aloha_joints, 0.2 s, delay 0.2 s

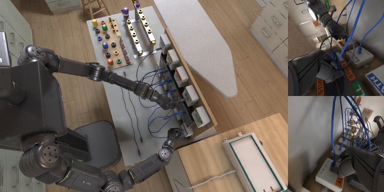R joints 30 33 -36 63 116 -30 -156, 651 -225 63, 91 3 -42, -4 100 0, 0, tips 15 31 104, 13 50 104, 6 37 53, -8 36 47, -18 35 42. L joints 40 6 -51 76 16 -30 -55, 650 -74 170, 91 3 -42, -4 100 0, 1, tips 14 -30 104, 15 -49 105, 6 -38 52, -9 -36 47, -18 -35 43. Torso joints 845. Base. Camera 381 -347 1046, 13 38 -92, 95 -31 0
[0.702, 0.106, -0.882, 1.334, 0.275, -0.526, -0.966, 0.01, 0.014, -0.030, 0.104, 0.015, -0.049, 0.105, 0.006, -0.038, 0.052, -0.009, -0.036, 0.047, -0.018, -0.035, 0.043, 0.521, 0.569, -0.625, 1.092, 2.027, -0.525, -2.723, 0.00, 0.015, 0.031, 0.104, 0.013, 0.050, 0.104, 0.006, 0.037, 0.053, -0.008, 0.036, 0.047, -0.018, 0.035, 0.042, 0.845, 0.000, 0.000, 0.000]

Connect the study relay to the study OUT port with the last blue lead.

[0.736, 0.098, -0.893, 1.267, 0.301, -0.480, -0.982, 0.00, 0.016, -0.056, 0.091, 0.018, -0.022, 0.091, 0.005, -0.038, 0.052, -0.009, -0.036, 0.047, -0.018, -0.034, 0.043, 0.556, 0.526, -0.599, 1.008, 2.036, -0.557, -2.781, 0.00, 0.013, 0.054, 0.093, 0.018, 0.026, 0.093, 0.006, 0.037, 0.053, -0.008, 0.035, 0.048, -0.018, 0.035, 0.043, 0.845, 0.000, 0.000, 0.000]
